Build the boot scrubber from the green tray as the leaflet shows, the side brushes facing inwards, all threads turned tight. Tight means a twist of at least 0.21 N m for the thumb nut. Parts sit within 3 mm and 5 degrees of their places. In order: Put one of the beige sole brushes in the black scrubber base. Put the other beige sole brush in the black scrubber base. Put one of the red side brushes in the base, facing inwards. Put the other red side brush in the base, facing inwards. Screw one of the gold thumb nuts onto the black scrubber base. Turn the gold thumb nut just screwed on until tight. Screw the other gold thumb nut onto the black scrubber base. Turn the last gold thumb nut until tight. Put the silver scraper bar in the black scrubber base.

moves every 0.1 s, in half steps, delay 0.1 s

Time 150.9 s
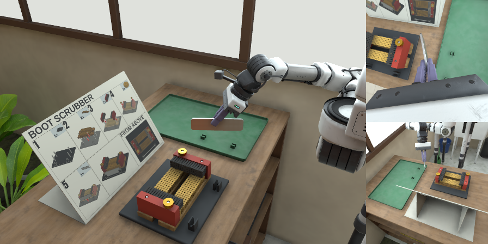C534 R517648463444583501502500600004e634624485

R486482425500462502500
R486488425500462502500
R486492425498462500500
R487500423498462500500
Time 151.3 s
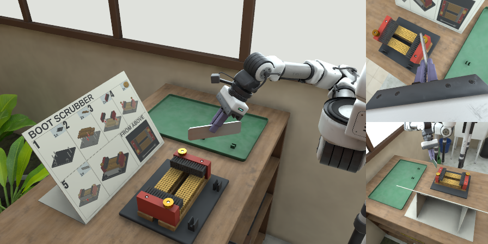C534 R514644447446583486474500597004e625624489

R488508425500462500500
R488514427500462500500
R490520427500462500500
R490526429500462500500
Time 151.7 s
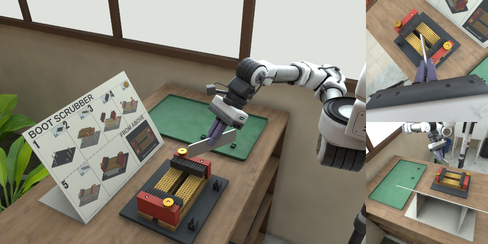C534 R512646431452583471448500586004e613625493

R489530431500462500500
R491534434500464500500
R492536438500464500500
R493536444498466500500
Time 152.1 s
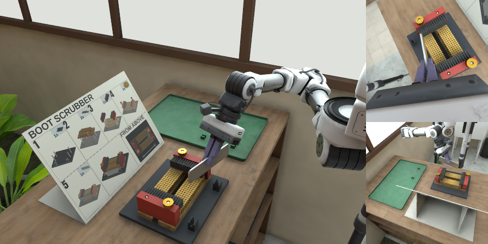C534 R510652416462583459427500568004e599629495

R494534452498470500500
R496526463500476500500
R498516475500484500500
R500506490
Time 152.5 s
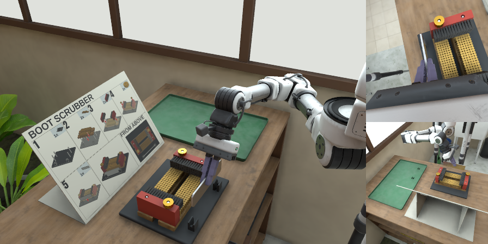C534 R509660406473583451413501550004e588634495

hold
hold
R498510498
R499524496
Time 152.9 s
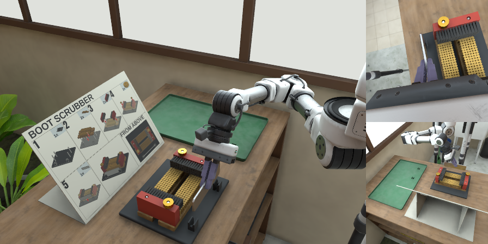C534 R509661405474583450412501547004e586634495

R499528496e498524498
R500526498e504524499
R500522500e504516499
R502520502e508512499
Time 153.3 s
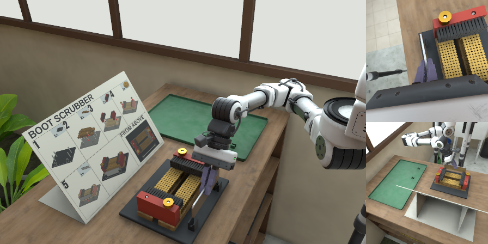C534 R508666404474583450412501547004e586638494

R502526502e510516500
R500530500e508516499
R500528500e503514496
R500520500e504510499
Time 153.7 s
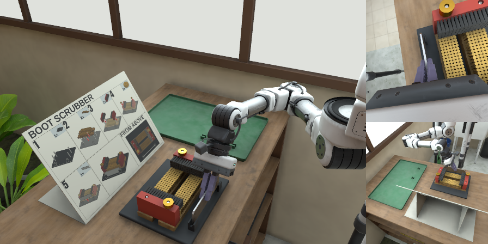C534 R508672404474583450412501547004e588641494

Re506510499
R502508502500500500500
R502504502
hold
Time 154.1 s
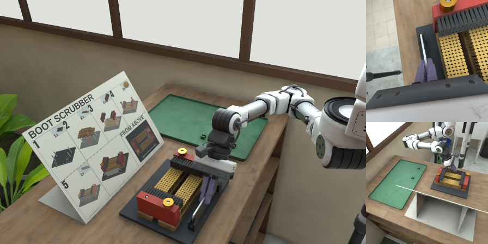C534 R508674403473582449412501547004e589644494

R500504502502500498515
hold
hold
hold
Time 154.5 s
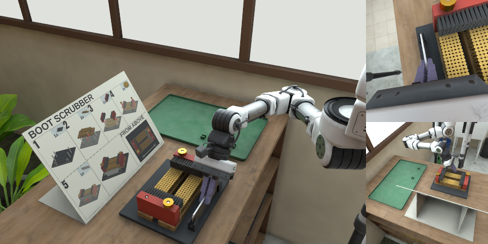C534 R508674404473582449412501547005e589644494

hold
hold
R502496500
R502484500
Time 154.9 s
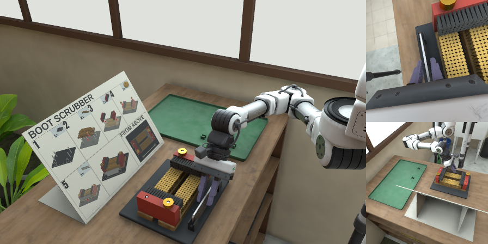C534 R508675404474582450412501547019e589644494

R500470500
R502450498496500501500
R505430497491500507540
R507412495484500509500
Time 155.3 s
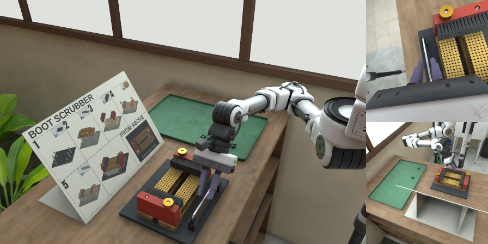C534 R509667404473581448412501547019e588641494

R511404494478500512500
R515400494473498514500
R517400493473498514500
R517410495478500512500
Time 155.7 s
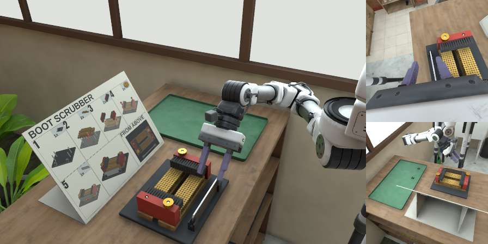C534 R511646403466569436412500547052e593642494

R519424495480500511500
R515446496485500507500
R509464497489500504500
R504482499
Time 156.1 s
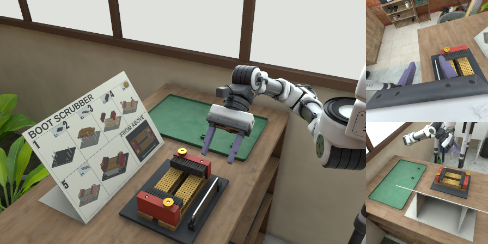C534 R515632402462559429412500547059e596644494

R502494498498498502500
R500500500
hold
hold
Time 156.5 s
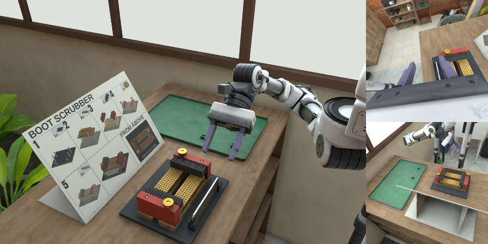C534 R515631402462557428412500547059e596645493

hold
hold
hold
hold
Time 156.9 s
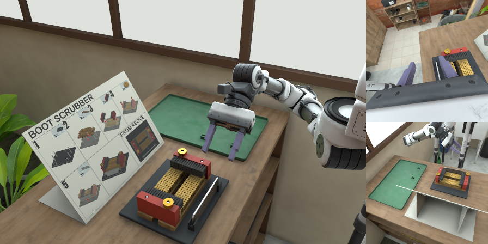C534 R515631402462557428412500547059e596645493

hold
hold
hold
hold
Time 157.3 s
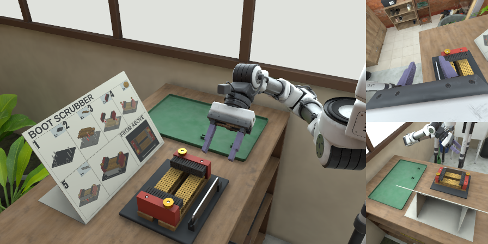C534 R515631402462557428412500547059e596645493

done
